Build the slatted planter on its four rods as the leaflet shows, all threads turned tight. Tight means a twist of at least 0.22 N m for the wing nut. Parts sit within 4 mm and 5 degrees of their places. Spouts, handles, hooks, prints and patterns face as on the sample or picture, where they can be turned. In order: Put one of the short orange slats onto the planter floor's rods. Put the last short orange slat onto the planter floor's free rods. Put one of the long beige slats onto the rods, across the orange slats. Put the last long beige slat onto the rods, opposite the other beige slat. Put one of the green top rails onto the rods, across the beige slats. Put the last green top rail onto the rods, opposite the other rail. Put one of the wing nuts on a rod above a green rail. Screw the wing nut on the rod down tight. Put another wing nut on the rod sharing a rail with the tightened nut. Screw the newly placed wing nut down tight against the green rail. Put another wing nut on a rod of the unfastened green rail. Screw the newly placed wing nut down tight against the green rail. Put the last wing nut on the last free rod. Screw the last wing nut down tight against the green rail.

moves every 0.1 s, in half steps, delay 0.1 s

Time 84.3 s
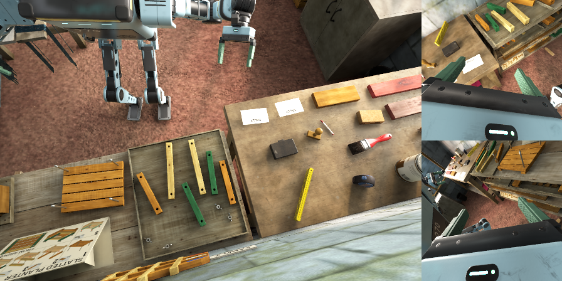C570 R334683362585545472453540421110e273711432 L531691397488558420417538540110e513716487

hold
B501501501
B502504504
B504509508
B506513512
B509517515
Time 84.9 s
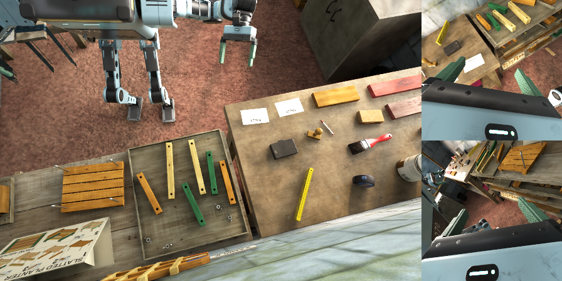C570 R336683361585545473453540421110e275711430 L533691398489558419416538539110e515716488

B511521519
B512525522
B513528525
B514531527
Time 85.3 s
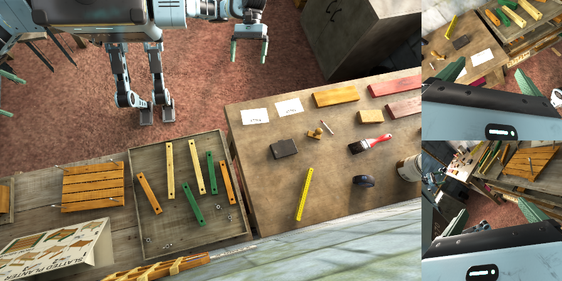C570 R351683353586545478458540418110e286711418 L546691401493558419414538535110e522716490

B516533530
B517535532
B517536533
B517538533
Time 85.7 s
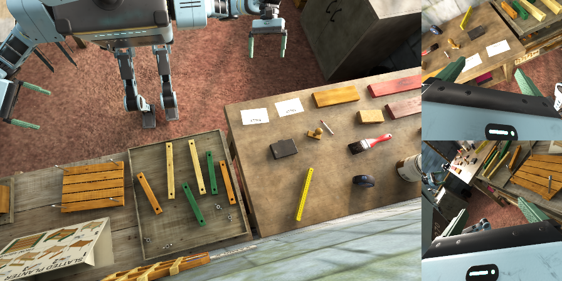C570 R376683342588545485465540415110e305711401 L565691407501558419412538527110e533716493

B518539534
B518539535
B518538535
B518537533
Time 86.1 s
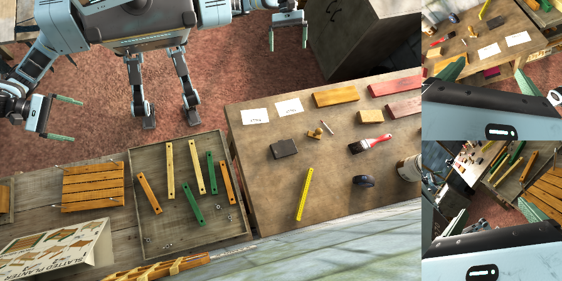C570 R406683332589545495474540412110e329711384 L587691417509558419409538517110e547716499

B517535531
B516533530
B515531528
B513528526
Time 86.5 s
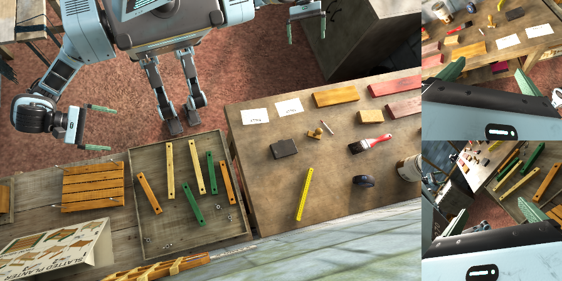C570 R434683326589546503483540410110e353711370 L607691428517558420408538509110e558716506

B512525523
B510522520
B509518516
B507514512
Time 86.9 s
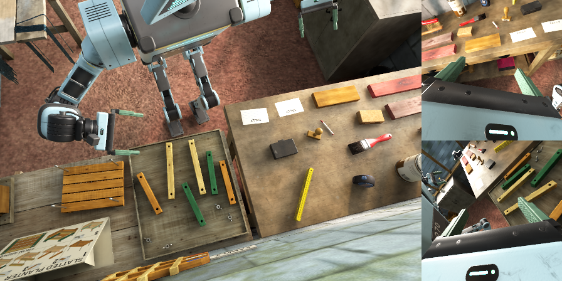C570 R455683323589546510489540409110e371711361 L620691437522558422408538502110e566716512

B505509508
B502505505
hold
hold
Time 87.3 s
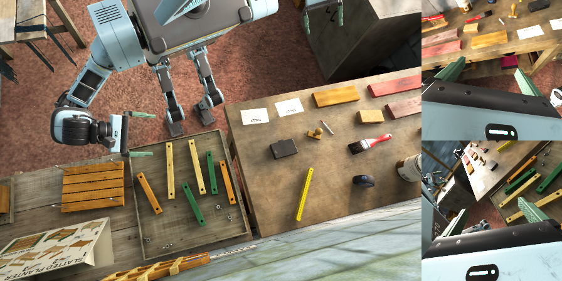C570 R464683322588546512492540409110e378711358 L625691441524558422408538499110e569716514

hold
hold
hold
hold
R499494498499502503460
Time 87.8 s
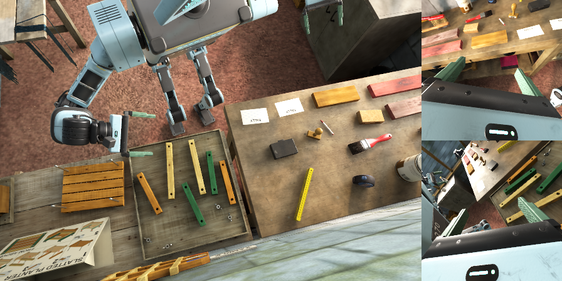C570 R463683323588545512492540409110e378711358 L625691441525558422408538499110e569716514

R496486498499506506460
R494476494498512511460
R489472490496516517460
R485474488495520522461
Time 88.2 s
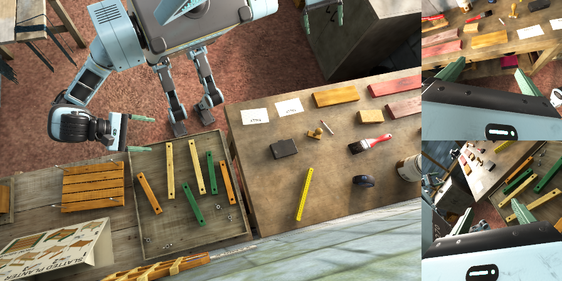C570 R463680322587550507486538409076e376707357 L625691441525558422408538499110e569716514

R483478485495524527500
R483488480495528527500
R482498476495528527500
R483508473498528527500
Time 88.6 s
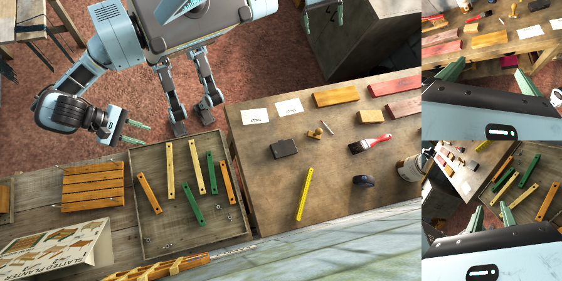C570 R459676318576564491464530412037e369692353 L625691441525558422408538499110e569716514

R482514471498528527500
R485520469499526524500
R486524466499524522500e491434496
R484532460502526522500e507474481
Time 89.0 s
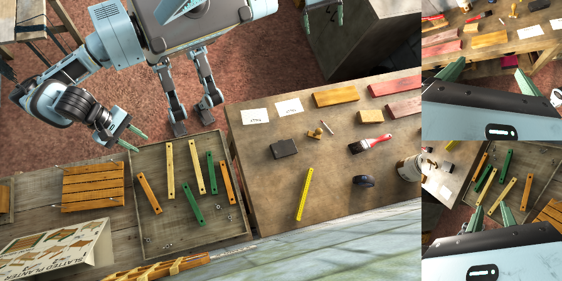C570 R456679312558578476442520421037e364676353 L625691441525558422408538499110e569716514

R485542453502528522500e527514464
R489556445502526522500e535530459
R492570439505524523500e540538458
R494578438506522520500e540542465
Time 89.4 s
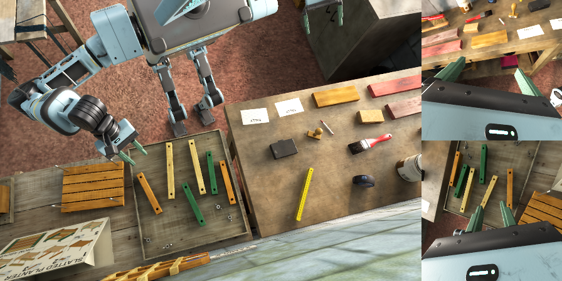C570 R453688302539586468425510435037e368675347 L625691441525558422408538499110e569716514

R496588441505518516500
R498588449504512514500
R500580460504508510500
R501560471503506505500
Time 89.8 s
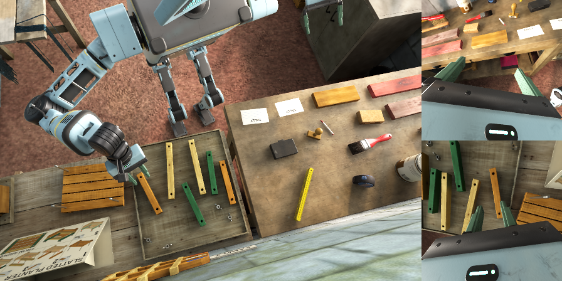C570 R452706289523592467416502446037e376684341 L625691441525558422408538499110e569716514

R499540484
R498522494
R500510500498500501500
R500502500
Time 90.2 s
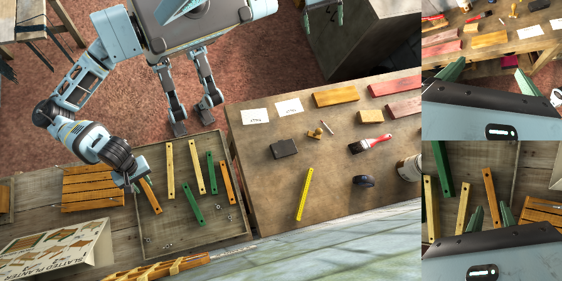C570 R452715285520593468415500448037e378688341 L625691441525558422408538499110e569716514

hold
hold
hold
Re499492498
Re493476497
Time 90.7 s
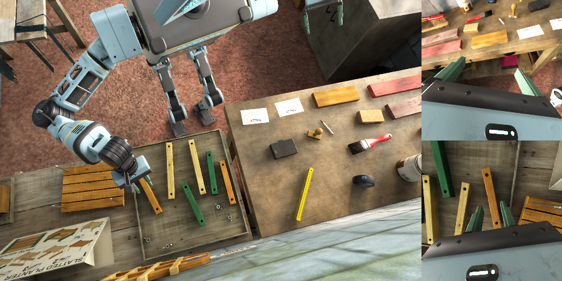C570 R452716285519593468415500448037e378688341 L625691441525558422408538499110e569716514

Re489464498
Re489460498
R500500500e490464499
R500500500502500499500e493472500
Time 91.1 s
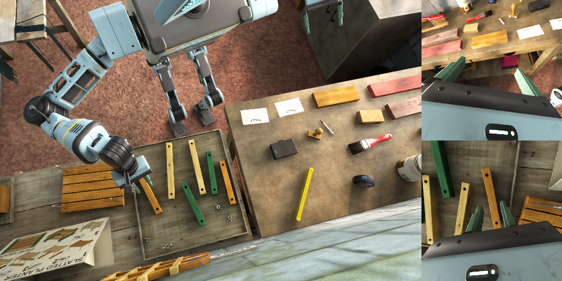C570 R452716285519593467415499448037e376682340 L625691441525558422408538499110e569716514

R500500500e494474499
Re494474499
Re494472499
hold
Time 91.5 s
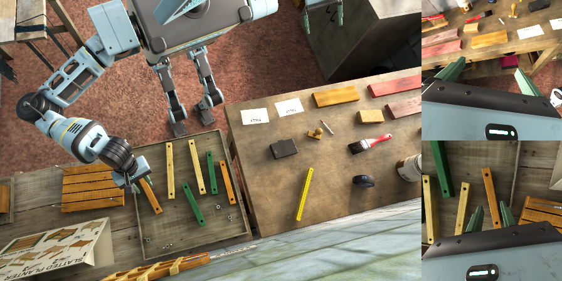C570 R453716285520593468415500448037e375676340 L625691441525558422408538499110e569716514

hold
hold
R500502500
R502504496
R505508490497500499500
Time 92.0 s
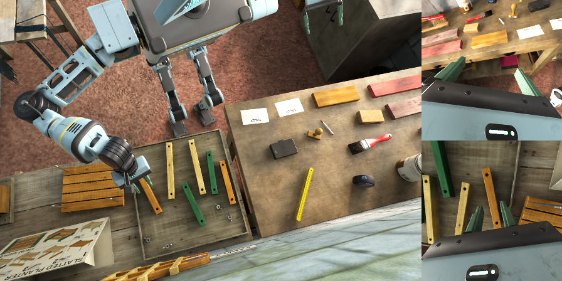C570 R452716285520593468415500448037e375674340 L625691441525558422408538499110e569716514

R510516482496500498500
R512520478496502498500
R516520476495502496500
R516520476493500497500
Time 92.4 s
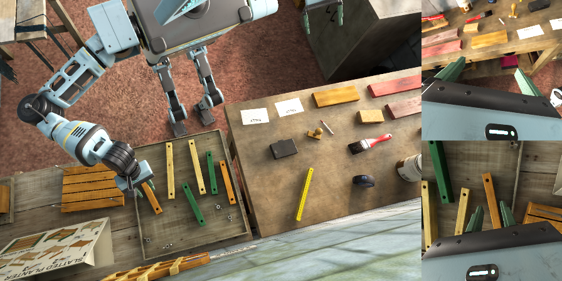C570 R455719281521592466414500449037e376676339 L625691441525558422408538499110e569716514

R512516481
R508512486497500499500
hold
R501502497499500498500
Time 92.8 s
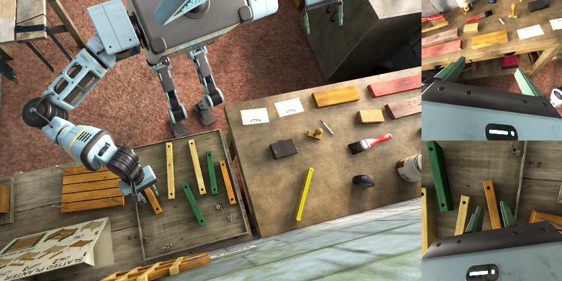C570 R457722277522590463414500448037e379678337 L625691441525558422408538499110e569716514

R500498500
hold
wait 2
R501508497
R502516496
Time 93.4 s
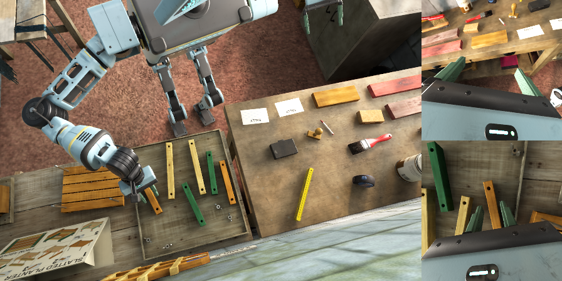C570 R457722277523590463414500448037e379678337 L625691441525558422408538499110e569716514

R505528492e505504497
R505534490
R505528492
R504520495
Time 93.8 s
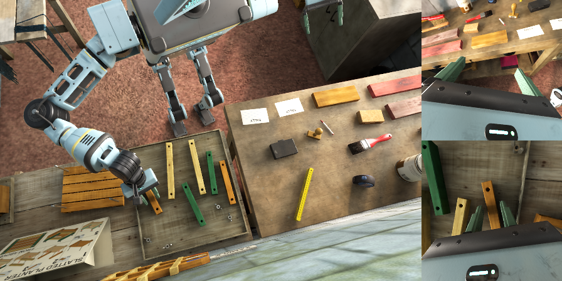C570 R458728276522590463414500448037e380679337 L625691441525558422408538499110e569716514

R501510497
hold
hold
R501500502500500500463
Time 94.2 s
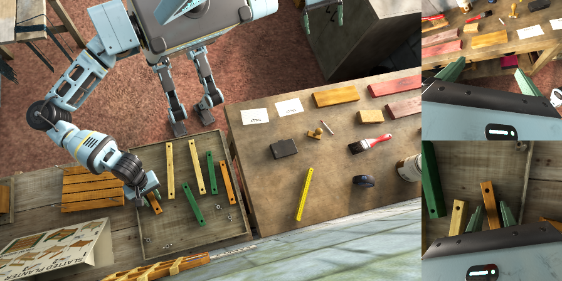C570 R458730275522590463414500448037e380680337 L625691441525558422408538499110e569716514

hold
R500500500
hold
hold
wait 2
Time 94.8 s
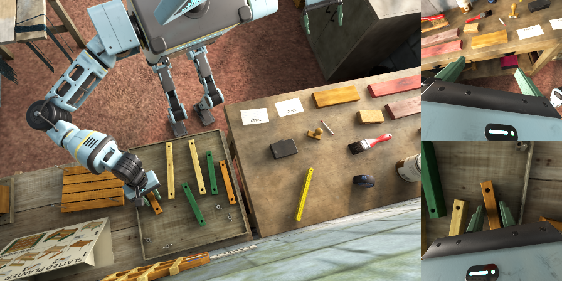C570 R458730275522590463414500448027e380680337 L625691441525558422408538499110e569716514

hold
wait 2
R500490500
R500480500
R497460499
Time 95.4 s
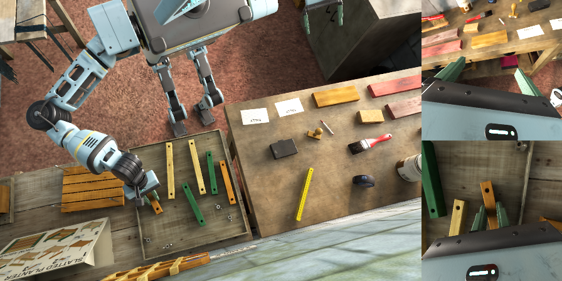C570 R458730275523590463414500448021e380680337 L625691441525558422408538499110e569716514

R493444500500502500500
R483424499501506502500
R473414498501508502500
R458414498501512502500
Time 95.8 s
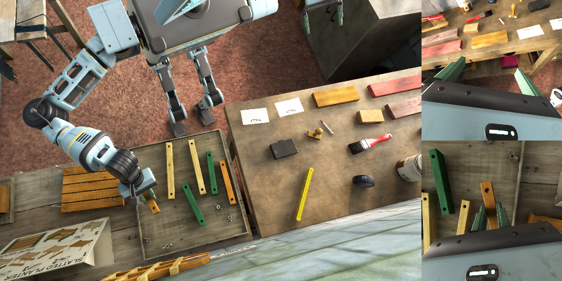C570 R457718275521590462413500450021e379677336 L625691441525558422408538499110e569716514

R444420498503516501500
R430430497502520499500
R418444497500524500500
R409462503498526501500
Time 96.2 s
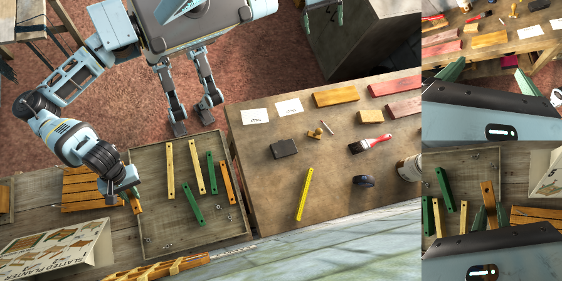C570 R445701274517591461408500460021e375670339 L625691441525558422408538499110e569716514

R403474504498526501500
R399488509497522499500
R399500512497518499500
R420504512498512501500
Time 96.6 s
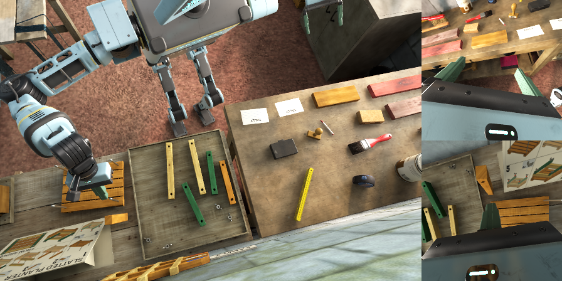C570 R424695275510590457402500478000e365664350 L625691441525558422408538499110e569716514

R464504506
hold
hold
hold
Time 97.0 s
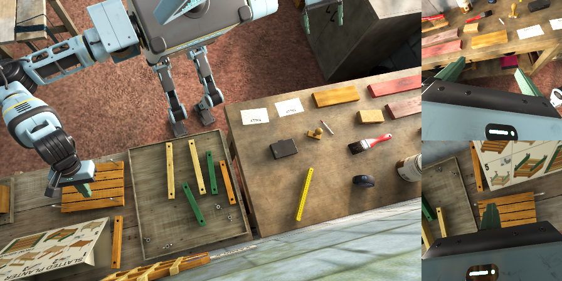C570 R414695276507590456401500483000e360660358 L625691441525558422408538499110e569716514

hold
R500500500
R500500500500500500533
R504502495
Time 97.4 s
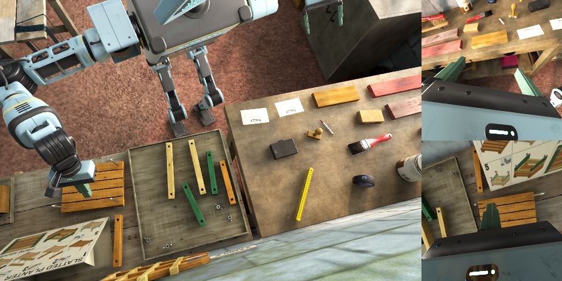C570 R414695276507590456401499483000e360660358 L625691441525558422408538499110e569716514

R512504490501502502500
R524510478503504505500
R535516466503506508500
R544528453504506510500
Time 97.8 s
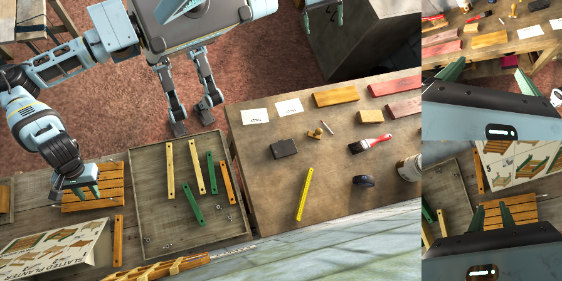C570 R416696274505590457401498485033e363663353 L625691441525558422408538499110e569716514

R548536441505508511500
R547544435506508513500
R538550433505508511500
R526550441504506510500
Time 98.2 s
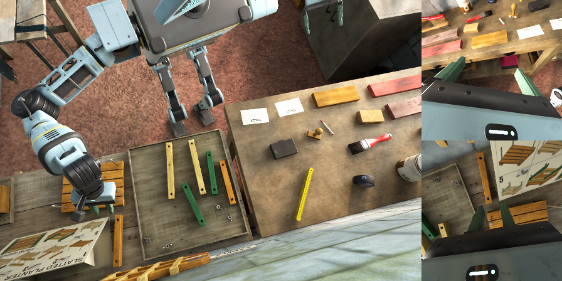C570 R426704262495592461401491490033e377672338 L625691441525558422408538499110e569716514

R516544450502504506500
R508530464500504504500
R503520479
R502510489
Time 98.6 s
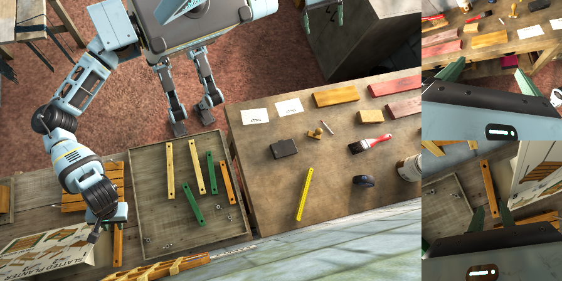C570 R431713252489592463401486493033e388677330 L625691441525558422408538499110e569716514

R501504497
R500500500500500500500
hold
hold
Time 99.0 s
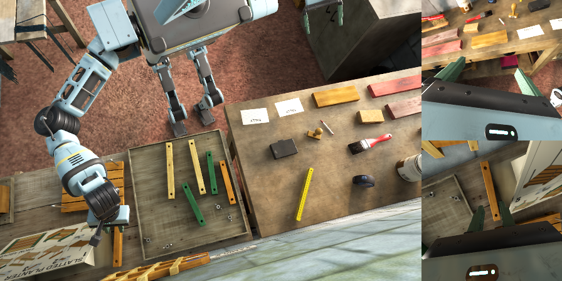C570 R431714250489592463401485493033e389678329 L625691441525558422408538499110e569716514

R498508501
R496518500503500501500
R494532502506498501500
R494544502506498501500
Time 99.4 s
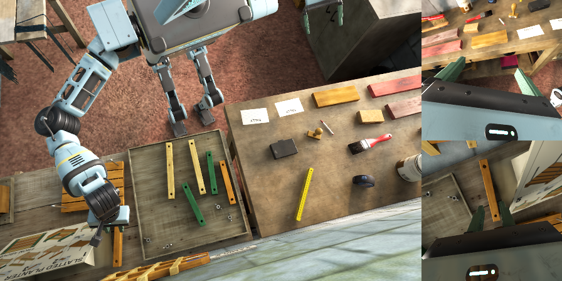C570 R431717250488593465401485493033e389678330 L625691441525558422408538499110e569716514

R494546502506500501500
R496542500504500502500
R496536498
R497530499
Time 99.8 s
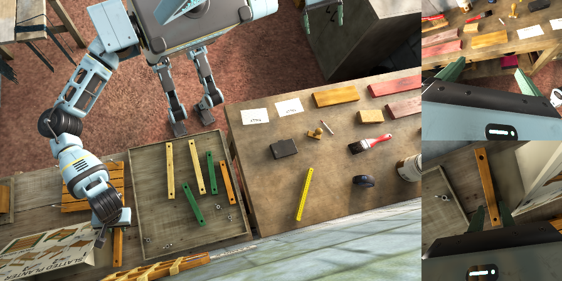C570 R429726250487594468402484492033e390681330 L625691441525558422408538499110e569716514

R499518498e498498501
R499510498
R499504498
hold
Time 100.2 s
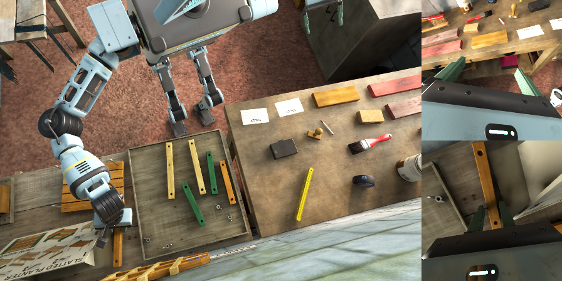C570 R429730250487594468402484492033e390682330 L625691441525558422408538499110e569716514

hold
R500500500502500499467
hold
hold
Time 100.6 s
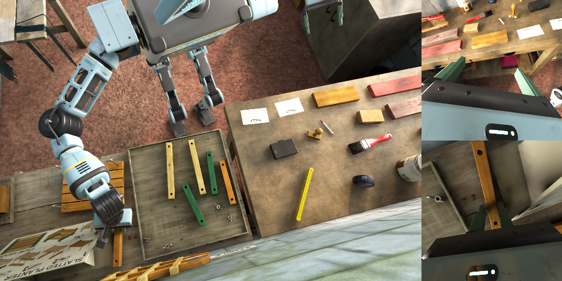C570 R429730250487594468402484492023e390682330 L625691441525558422408538499110e569716514

hold
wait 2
R514498503501494497500
R526496507500490493500
R531496509501486490500
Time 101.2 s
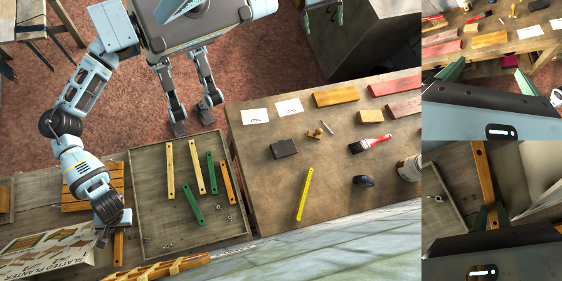C570 R430730250489594468402485490022e390682330 L625691441525558422408538499110e569716514

R529496508501484487500
R526500507501484487500
R520504506501484487510
R512504504
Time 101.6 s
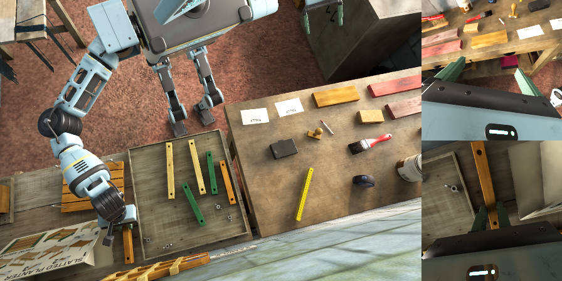C570 R436730252500595469402494479022e389682331 L625691441525558422408538499110e569716514

hold
hold
R499500498
R501500494
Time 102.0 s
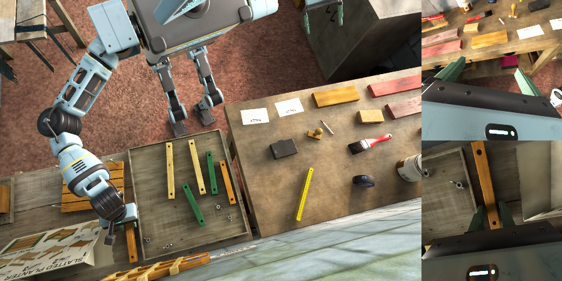C570 R438730253505595469403497475032e388682331 L625691441525558422408538499110e569716514

R504500488497500499500
R507502477495500496500
R507504467492500495500
R509504459491500496500
